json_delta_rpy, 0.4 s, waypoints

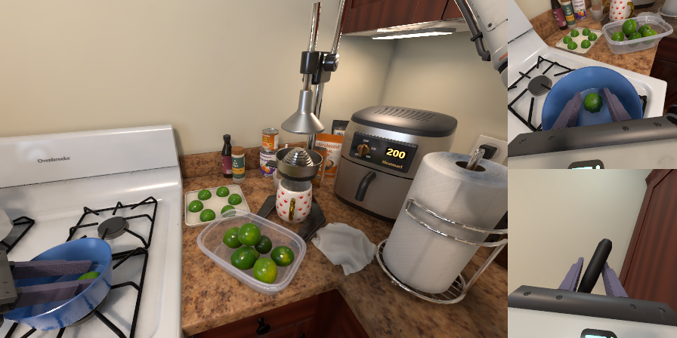R 778 -198 1609, 91 27 31, 22 -96 19, 44. L 432 339 982, 58 -47 -67, -62 -78 0, 55. Base. Head 0 29. Camera 161 0 1378, 88 0 -48, 0 -100 0

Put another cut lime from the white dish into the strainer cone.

{"left": {"position": {"x": -5.0, "y": 5.1, "z": 29.2}, "grip": 0.47}, "base": {"forward": -0.2, "left": -0.1, "turn_left": 0.0}}
